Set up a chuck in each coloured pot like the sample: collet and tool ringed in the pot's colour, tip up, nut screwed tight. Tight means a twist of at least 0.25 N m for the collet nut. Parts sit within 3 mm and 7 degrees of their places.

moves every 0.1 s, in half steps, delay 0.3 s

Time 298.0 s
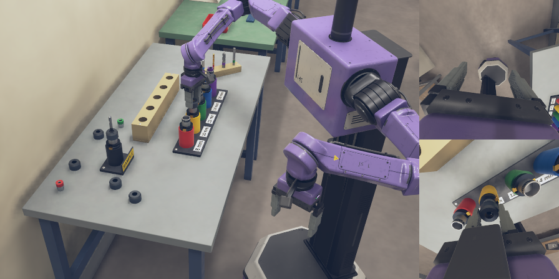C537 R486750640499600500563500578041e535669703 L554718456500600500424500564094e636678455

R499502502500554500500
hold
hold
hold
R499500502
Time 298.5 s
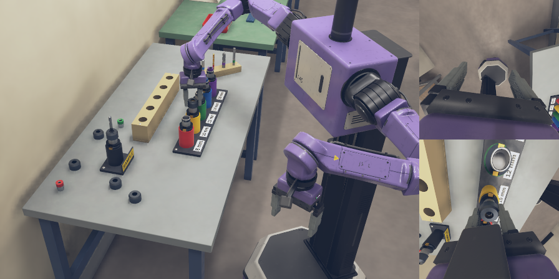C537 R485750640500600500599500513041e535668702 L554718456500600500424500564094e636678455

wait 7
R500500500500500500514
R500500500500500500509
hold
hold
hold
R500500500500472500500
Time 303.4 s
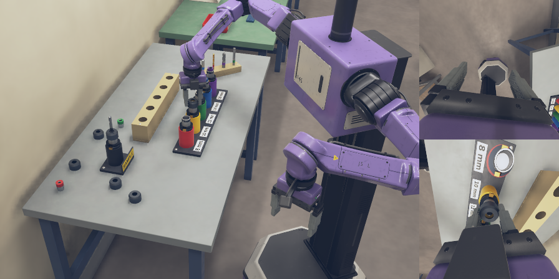C537 R485750640500600500400500490042e535670703 L554718456500600500424500564094e636679455

R499500502500646500500
R499500502500646500500
R499500502500646500500
R499500502500646500500
R499500502500648500500e501502503
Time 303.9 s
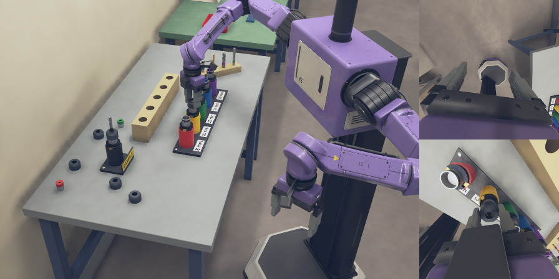C537 R485750640500600500445500583042e535669703 L554718456500600500424500564094e636679455

R499500502500648500500
R499500502500646500500
R499500502500646500500
R499500502500646500500
R499500502500616500500
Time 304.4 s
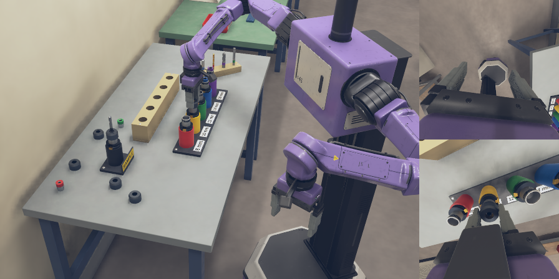C537 R485750640500600500548500588042e535669702 L554718456500600500424500564094e636678455

R499500502500570500500
hold
hold
hold
R499500502500500500514
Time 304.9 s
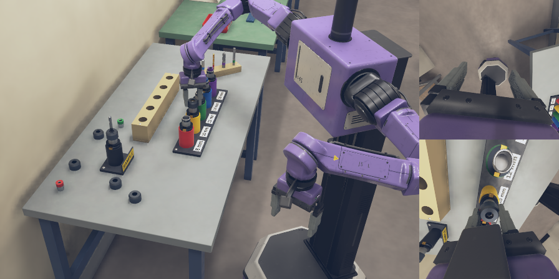C537 R485750640500600500599500515042e535668702 L554718456500600500424500564094e636678455

R499500502500498500509
hold
hold
hold
R500500500500470500500
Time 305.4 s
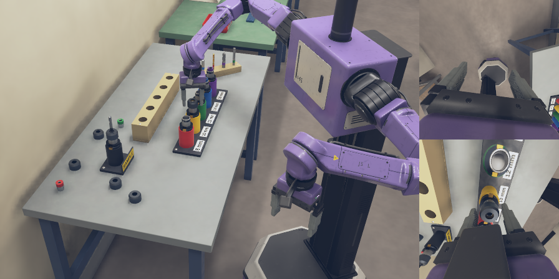C537 R485750640500600500599500511054e535668702 L554718456500600500424500564094e636678455

R500500500500426500500
R500500500500384500500e501508503
R500500500500362500500
R502500501500356500500
R500500500500356500500
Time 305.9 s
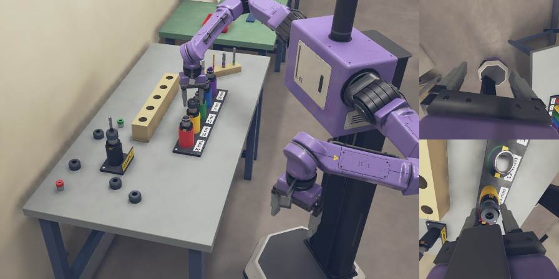C537 R485750640500600500596500527051e535668702 L554718456500600500424500564094e636678455

R502500501500356500500
R500500500500356500500
R500500500500356500500
R500500500500356500500
R500500500499356502500
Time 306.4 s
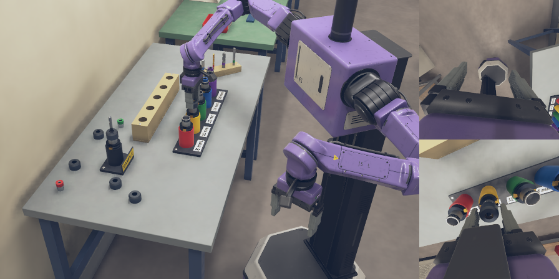C537 R485750640500600500526500597051e535669702 L554718456500600500424500564094e636679455

R500500500499356502500
R500500500500356500500
R500500500502356501500
R500500500502356501500
R500500500500356500500
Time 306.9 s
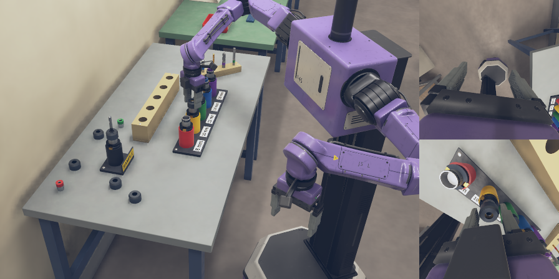C537 R485750640500600499428500569051e535669703 L554718456500600500424500564094e636679455

R500500500500356500500
R500500500500356500500
R500500500500354500500
R500500500500356500500
R500500500500382500500
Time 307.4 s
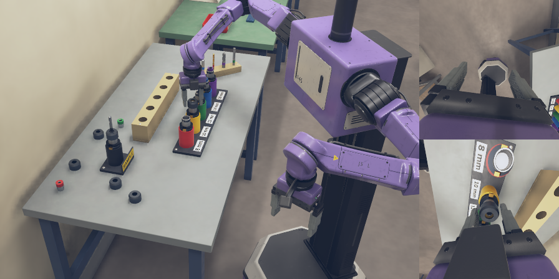C537 R485750640500600500405500470051e535669702 L554718456500600500424500564094e636679455

R500500500500422500460
R500500500499462502460
R500500500500486500460
hold
hold
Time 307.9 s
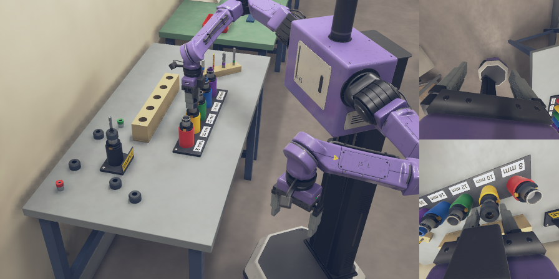C537 R485750640500600500468500405041e535669702 L554718456500600500424500564094e636679455

R499500502499530502500e505510506
R500500500499578502500
R500500500500620500500
R500500500498640499500
R500500500498644499500
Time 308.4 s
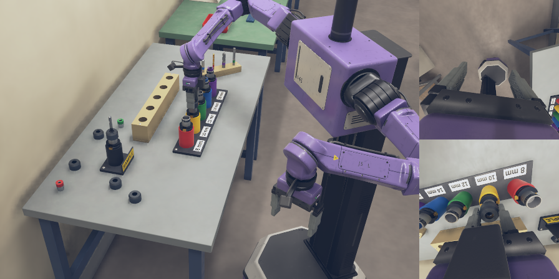C537 R485750640500600500471500404042e535669702 L554718456500600500424500564094e636679455

R500500500500646500500
R500500500500646500500
R500500500500646500500
R500500500500646500500
R500500500500646500500e499504502
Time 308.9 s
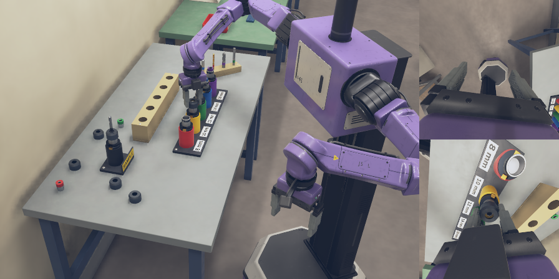C537 R485750640500600500405500469042e535669702 L554718456500600500424500564094e636679455

R500500500500646500500
R500500500500646500500
R499500502500646500500
R499500502500646500500
R499500502500646500500
